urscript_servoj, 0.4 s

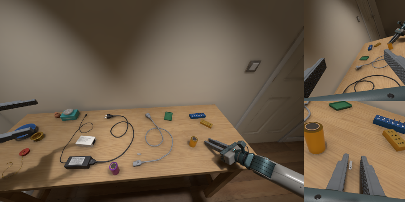R joints -31 68 -4 122 -163 14 40, 503 -406 820, 80 33 -49, 38 -93 0, 26. L joints 4 54 29 101 -47 81 -70, 496 425 1144, 37 -93 -7, -91 -34 -25, 128. Torso joints 713. Base. Camera 138 -9 1452, 79 -8 -61, -10 -99 0
servoj([-0.5400, 1.1854, -0.0633, 2.1213, -2.8474, 0.2519, 0.7038]) # right
rq_move(204) # right
servoj([0.0730, 0.9444, 0.5015, 1.7627, -0.8150, 1.4190, -1.2190]) # left
rq_move(0) # left
set_torso([0.713])
set_base([0.000, 0.000, 0.0000])

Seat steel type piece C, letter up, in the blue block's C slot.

servoj([-0.5843, 1.1278, -0.0254, 2.1233, -2.8652, 0.2320, 0.6640]) # right
servoj([0.0745, 0.9454, 0.4999, 1.7627, -0.8153, 1.4180, -1.2182]) # left
set_base([0.000, 0.000, 0.0002])
